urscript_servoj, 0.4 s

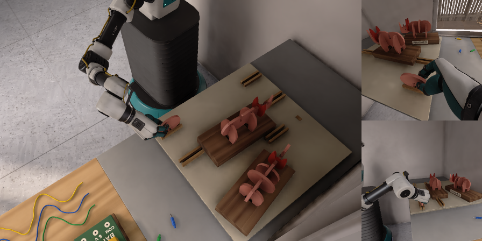R joints 42 62 89 90 -74 22, 578 -436 80, 7 64 -76, 99 -10 0, 4, tips 15 37 124, 23 56 125, 6 56 125, -10 41 58, -19 35 59. Torso joints 166. Base. Camera 1046 -723 1008, -41 32 -85, 66 75 -3
servoj([0.7276, 1.0754, 1.5534, 1.5701, -1.2855, 0.3828])
rq_move(243)
set_thumb([0.015, 0.037, 0.124])
set_index([0.023, 0.056, 0.125])
set_middle([0.006, 0.056, 0.125])
set_ring([-0.010, 0.041, 0.058])
set_little([-0.019, 0.035, 0.059])
set_torso([0.166])
set_base([0.000, 0.000, 0.0000])

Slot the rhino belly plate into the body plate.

servoj([0.7861, 1.0724, 1.5501, 1.5596, -1.3380, 0.4075])
rq_move(255)
set_thumb([0.016, 0.048, 0.120])
set_index([0.023, 0.050, 0.123])
set_middle([0.006, 0.050, 0.122])
set_base([0.000, 0.000, -0.0002])
